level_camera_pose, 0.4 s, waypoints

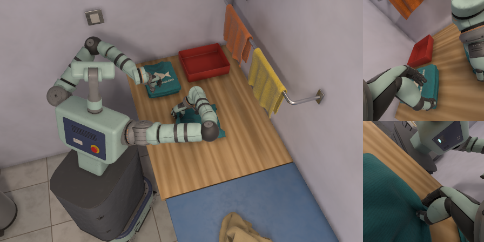R -20 1448 1043, 0 100 0, -100 0 -3, 4, tips 13 33 103, 17 49 105, 3 51 104. L -141 1303 1129, 0 100 0, -55 0 -84, 41, tips 13 -12 104, 18 -66 105, 4 -67 105. Base. Camera 2265, 0 82 57, 100 0 0
R495862511500600500400500497004t500500500i500500500m500500500 L465826532500600500445500416041t500500500i500500500m500500500 B500500500

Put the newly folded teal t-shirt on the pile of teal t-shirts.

R495862513500600500400500501000t502516493i500488495m500495498 L465826532500600500445500417041m500501500
